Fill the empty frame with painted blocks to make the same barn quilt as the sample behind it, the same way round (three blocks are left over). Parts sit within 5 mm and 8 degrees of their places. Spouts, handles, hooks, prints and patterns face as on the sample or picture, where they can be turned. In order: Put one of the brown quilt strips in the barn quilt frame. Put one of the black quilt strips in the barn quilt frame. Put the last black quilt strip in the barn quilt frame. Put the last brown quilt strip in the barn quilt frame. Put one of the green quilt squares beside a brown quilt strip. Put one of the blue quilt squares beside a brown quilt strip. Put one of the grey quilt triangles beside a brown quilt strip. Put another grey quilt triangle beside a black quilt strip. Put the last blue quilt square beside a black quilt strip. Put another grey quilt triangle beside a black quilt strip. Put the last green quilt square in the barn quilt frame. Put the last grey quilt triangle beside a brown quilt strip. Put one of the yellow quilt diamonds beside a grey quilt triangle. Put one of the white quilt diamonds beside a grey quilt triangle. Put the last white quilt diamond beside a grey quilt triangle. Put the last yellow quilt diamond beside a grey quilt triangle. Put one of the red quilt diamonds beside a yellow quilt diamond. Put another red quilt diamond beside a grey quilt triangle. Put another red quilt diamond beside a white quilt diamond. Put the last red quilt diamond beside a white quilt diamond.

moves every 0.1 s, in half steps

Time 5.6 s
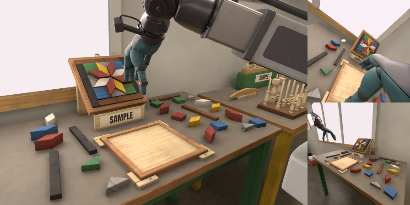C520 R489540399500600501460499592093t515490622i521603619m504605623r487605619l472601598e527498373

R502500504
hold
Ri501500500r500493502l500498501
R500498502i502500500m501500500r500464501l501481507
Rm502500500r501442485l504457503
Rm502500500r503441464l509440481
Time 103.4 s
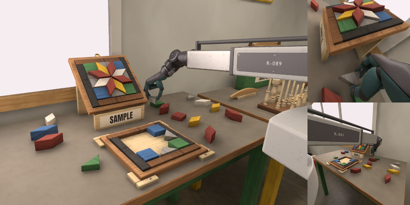C520 R504591526499600501402499520032t515520622i525571623m506561622r492528566l483531558e544539504

R567482425498478500500r500500497
R563492419496476500500r500500497
R556498415496476500500
R548500410496474500500
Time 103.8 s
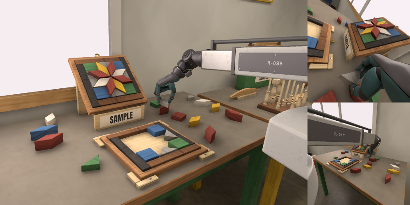C520 R517590508498600499400498503030t515521622i525571623m505560621r492528565l483531557e557537491

R540500406496474500500t501514497m501500500
R530500401498474500500
R520500399498472500500
R506502400496472498500
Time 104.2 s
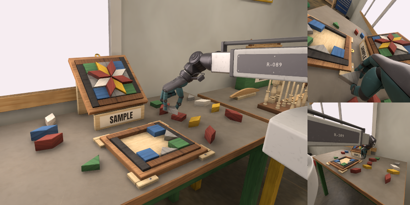C520 R522590485498600498402498482030t515521622i525571624m506560621r492528565l483531557e563536476

R496504400496474498500
R484506401496474500500
R474506401496474500500
R464506403496474500500
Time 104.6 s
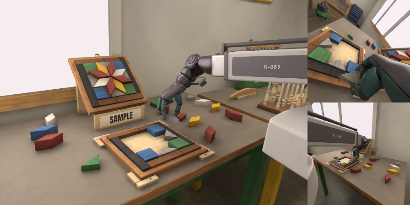C520 R518591463500600496407498464030t515521622i525571624m506560621r492528565l483531557e560537462

R458506406496474500500
R452506412498478500500m501501501
R446508416498480500500
R447514424496482500500
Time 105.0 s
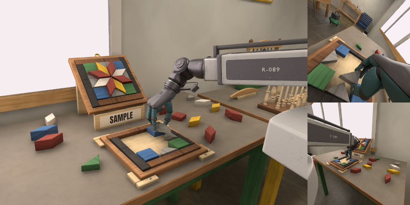C520 R509592446501600496413498450030t515521622i525571624m506560622r492528565l483531557e549538449

R451522436496484500500
R464530458498488502500
R475532473498492502500
R487520489
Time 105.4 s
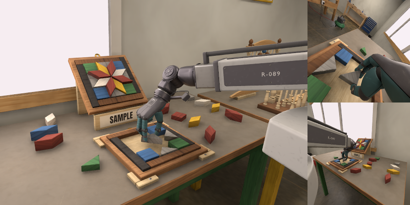C520 R500599435501600494419497442030t515521622i525571624m506561622r492528565l483531557e540543443

Rt500508498i497490498m501502500
hold
hold
R502502504502498502500i497488498
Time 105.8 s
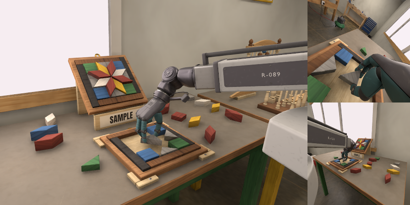C520 R500599435500600494419497442031t515521622i525572623m506561621r492528565l483531557e540544443

R504506504506494502500
R504508504
R502508502
R500508502
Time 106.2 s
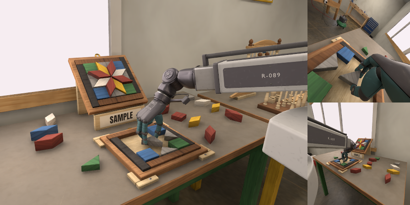C520 R500601435500600497420498440031t515520622i525571623m506561621r492528565l483531557e540545442

R500508502
hold
hold
hold
Rt500505499i499494499r500500499
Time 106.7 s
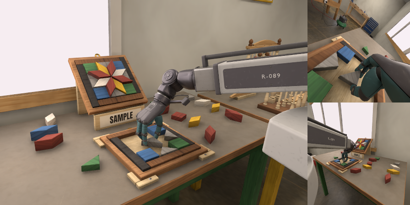C520 R500602435500600497420498440032t515520622i525571623m506562622r492528565l483531557e540546442

R500502502t500501500i500501500m500499500r500500501
Rt500499500m500501500r499500500
Rr500500499
Rt500499500i499500500m500502500r500500499
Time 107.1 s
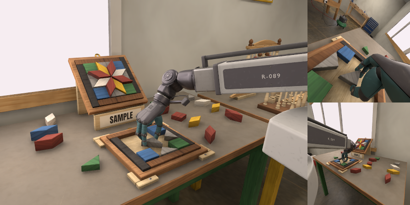C520 R500602435500600497420498440034t515519622i526574623m506562621r492528565l483531557e540546442

Rt500499500i499501500m500502500
R502498502t500495500i499505500m500507501r500500501l500500501
R502492504t500492500i499509499m500517501r500500503l500500502
R500476506500502500500t500491500i499510499m500521501r499502506l499500508
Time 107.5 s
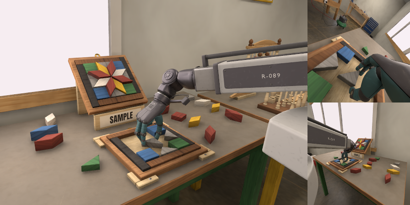C520 R500601435500600497420498440050t515512622i524581623m506574623r492528567l483531558e540546442

R498462506500506500500t500495500i499505499m500513500r499502506l500500506
R493466512500512500500t500499500i500501500r499501505l500501508
R489482521500520500500t500502500i500499500r500500505l500501506
R483494527500528500500t500503500r500501503l500501506
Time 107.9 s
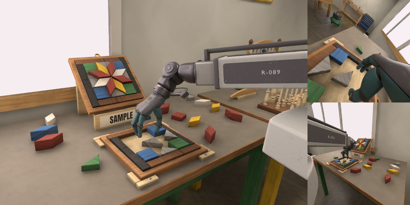C520 R498595438500600497413498450058t515511622i524584623m506583622r492530576l482531567e540540443

R481498529500534500500i500499500r500501503
R481498531500538500500
R483498529502538500500
R485500527502538502500
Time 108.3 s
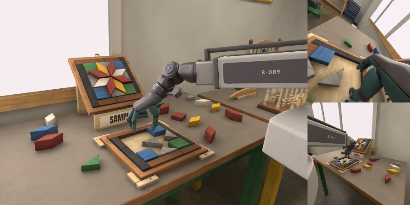C520 R494595444499600498403499476056t515512622i524583623m506583622r492531578l482532570e540540442

R487500523502538502500
R489498521502538500500
R489498519502538500500
R491500516500536500500
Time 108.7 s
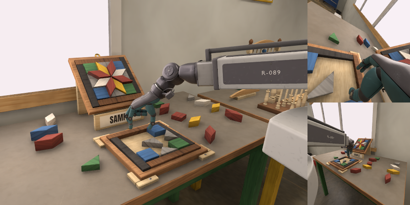C520 R491595448499600499400499505056t515512622i524583623m506583622r492531578l482532570e540540438

R495500514500536500500
R495500512502538500500
R496500508502538500500
R498498508500538500500
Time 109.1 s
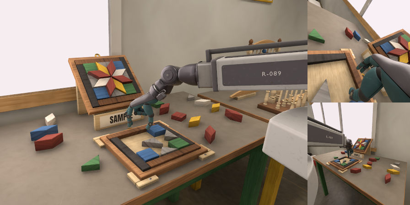C520 R490595451499600499406499533056t515512622i524583623m506583622r492531578l482532570e539540433

R500498506500538500500
R500500504502538500500
R502500500500538500500
R504500498500538500500
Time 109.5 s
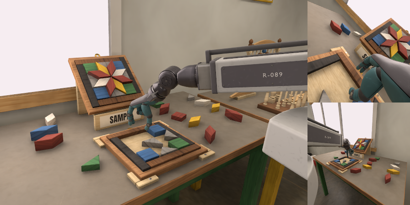C520 R490594451498600500419499559056t515512622i524583623m506583622r492531578l482532570e538540427

R506500496500538500500
R508500496500538500500
R510500492500538500500
R512500489500538498500
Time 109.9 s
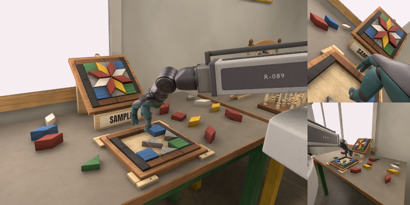C520 R492595449498600501439498579056t515512622i524583623m506583622r492531578l482532570e536540420

R513500487500538498500
R513498485500538500500
R515500483500538500500
R517500481500538500500
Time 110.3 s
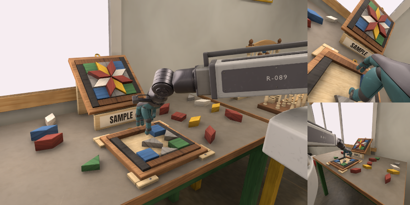C520 R495594445499600502464498593056t515512622i524583623m506583622r492531578l482532570e533540413

R519500479498538498500
R521500477498538498500
R521500475500538498500
R523500475500536498500
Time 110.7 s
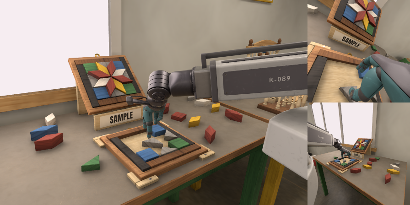C520 R499594439500600502492498600056t515512622i524583623m506583622r492531578l482532570e530540406

R523500473498532500500
R519500477498526500500
R515500485498520498500
R508500494
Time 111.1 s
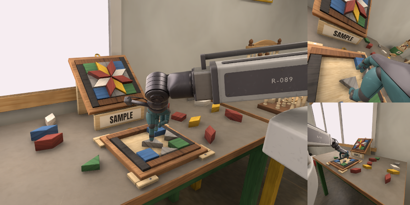C520 R503594435500600501511499599056t515512622i524583623m506583622r492531578l482532570e528540401

hold
R500500502500500500500
hold
hold
R502514500500502500500t500501500i500496500m500499500
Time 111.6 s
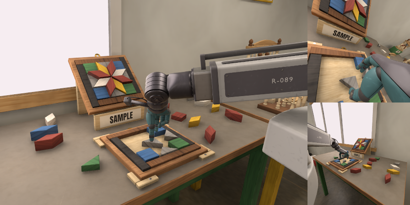C520 R503595434500600501511499599056t515512622i524583623m506583622r492531578l482532570e528540401

R504530500498504500500t500504500i500493500m500495500
R504530500498504500500t500508500i500490500m500492500
R502520502t500510500i500490500m500490500
R502510502t500508500i500490500m500489500
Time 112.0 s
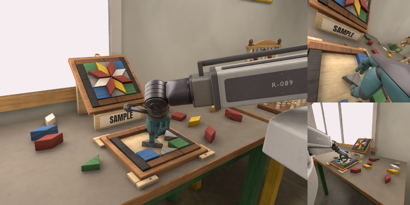C520 R503600434500600501513499599037t515521622i524571623m506574622r492531578l482532570e528544401

Rt500506500i500497500m500491500
Rt500504500i500497500m500496500
Rt500498500i500501500m500501500
Rt500503499i499498500m500499500r500500498
Rt501508498i499496500m500496499r500499496l501500497
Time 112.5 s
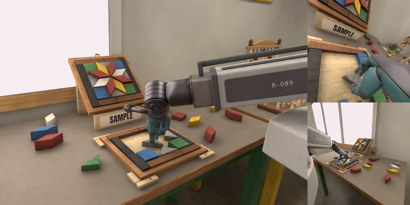C520 R504601434500600501513499599031t515523622i524568623m506569623r492531578l482532570e528544401

Rt500507498m500497499l502499496
Rt500507498i500496499m500496499r500499496
Rr500499496l501499496
Rt501510498i499493499m500493499r500499496l501499496
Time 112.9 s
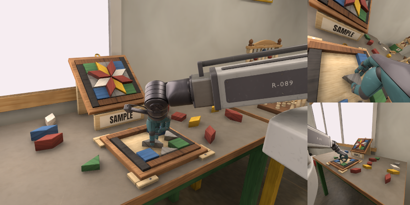C520 R504601434500600501513499599028t515525621i524567623m506568623r492530574l483531565e528544401

R500496502r500499496l501499496
R500478502500502500500m500494498r500499496l501500497
R498462500500504500500r500499496l501500497
R492462498500510500500r500499496
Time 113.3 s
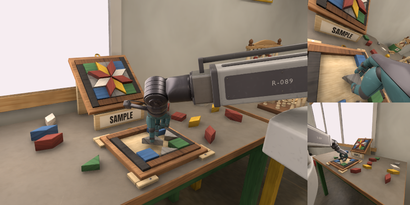C520 R503596434500600501515499599027t515524622i524566623m506566623r492528569l484530560e527541401

R488470495500518500500r500499496l500501498
R484482491502526500500
R481492489502532500500
R477496489500534500500r500501498l500500499
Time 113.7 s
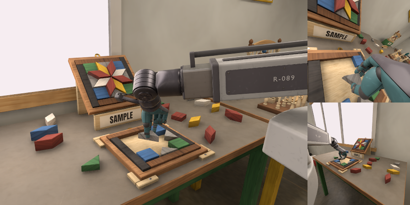C520 R500592431500600502533498594027t515524622i524566623m506566623r492528566l483531558e519538399

R475498489500536500500t501512497
R475500487500536500500t501514496i499493498m500494498r500501498
R477500487500536500500t501515496i499492498m500493498r500501498
R477500487500536500500r500500498
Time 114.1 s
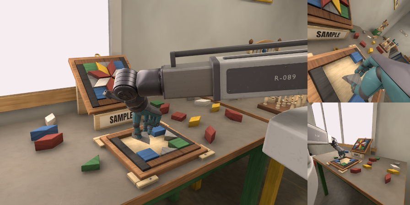C520 R494592428500600503557498582026t515525622i524566623m506566623r492529565l483531556e506538398

R477500487500534500500
R477500489500532500500t502515496
R480502491500530500500
R484504493500526500500t502513497i499493499
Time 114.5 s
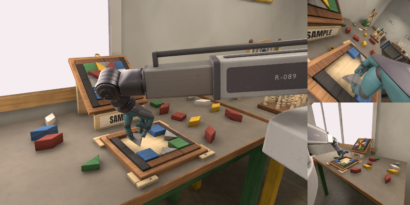C520 R489592425501600503576497565026t515525622i524566623m506566623r492528564l483531556e495539399

R490504494500518500500t501511497i499494499m500494498
R496504498500510500500t501510498i499495499m500495498
hold
hold
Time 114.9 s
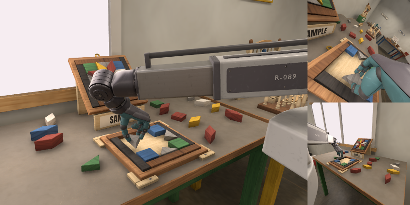C520 R488593424501600504582497558027t515525622i524566623m506566623r492528564l483531556e492540400

R500498502
hold
hold
R502504502498496500500
R504512502498494500500
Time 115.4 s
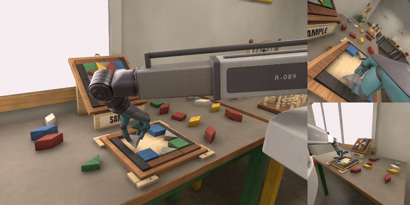C520 R488593424501600503581497559027t515525622i524566623m506566623r492528564l483531556e492540400

R502520502
R500526502
R500522502
R502512504
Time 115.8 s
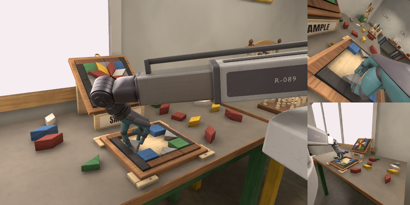C520 R488598424501600503580497560027t515525622i524566623m506566623r492528564l483531556e492544399

R502506504
hold
hold
hold
R498500500t500505499i499497500m500498500
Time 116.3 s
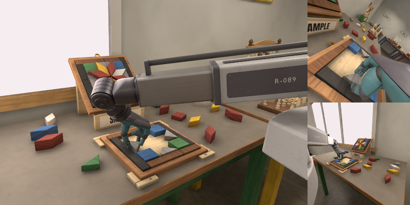C520 R488599424501600503580498560027t515525622i524566623m506566623r492528564l483531556e492545399

Rt500499500i500499500m500499500r500500501
R498500500i500501500m500501500r500500501
R498500500t500499500i500502500r500500499
Rt500499500i500501500m500501500r500500499
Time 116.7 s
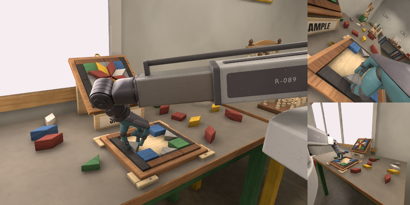C520 R487599424501600503580498560030t515523622i524568624m506568623r493528565l483531556e492545399

R500500500i500502500m500501500
Rt500494500i500505499m500505499r500500501
R502494504t500490500i500511499m500511500r499501506l500500506
R502476508t500486500i500512500m500512500l500499507
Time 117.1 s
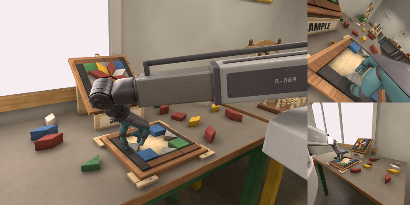C520 R487599423501600503580498560041t515518622i524574623m506574623r492529567l483530558e492544399

R507462516t500489500i499511500m500511500l499501509
R514468535498498500500t500491500i499510500m500510500r500501503l500501505
R523482559498496500500t500492500i500510499m500510500r500501503
R530490583500494500500t500492500i500509499m500510500r500501503l500501502
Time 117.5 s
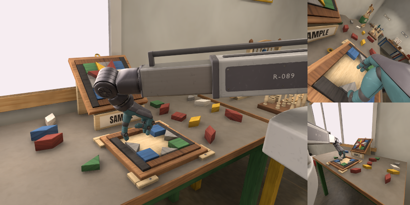C520 R490592430501600502579498561068t515505622i524588623m506588623r492530573l482531565e495539405

R532492597500488500500t500496500r499501503l500501502
R533494603500482500500r499501503l500501502
R533494607502480500500r500501503l500501502
R531494609502476500500l500501502
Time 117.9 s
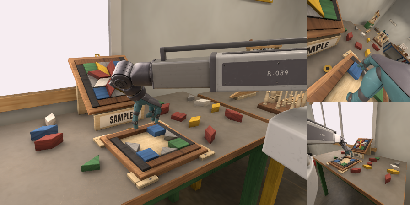C520 R497591452501600501571498570078t515501622i524594622m506594623r491531577l482532568e503538421

R529496609500470500500r500500501l500501503
R527498607500466500500
R525498607502464500500l500500501
R521500603502464502500l500500501
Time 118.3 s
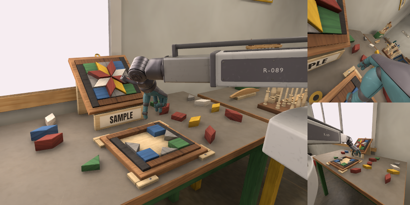C520 R503590475501600501552499585078t515501622i524594622m506594623r491531578l482533570e513537438

R516502599502462502500
R514502591502462500500
R514502587502462500500
R512502584500460502500
